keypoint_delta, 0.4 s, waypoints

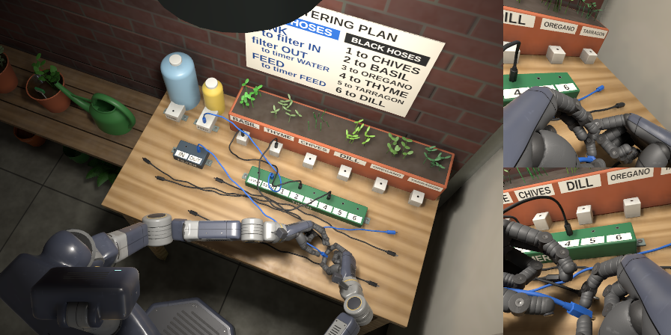R 214 1472 371, -59 67 44, 59 0 81, 1, tips 18 33 107, 23 54 110, 6 45 63, -10 43 56, -22 42 51. L 195 1421 384, 67 51 -54, -62 -2 -79, 28, tips 15 -25 124, 24 -68 125, 7 -69 125, -10 -40 66, -22 -39 59. Base. Camera 2372, -1 91 42, 100 2 0

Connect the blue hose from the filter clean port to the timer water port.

R500500500503500504497500496t501506496i498490494m500500500r500500500l500500500 L497518504508485497502486487t500497500i500503500m500503500r500500499l500500500 B500500500
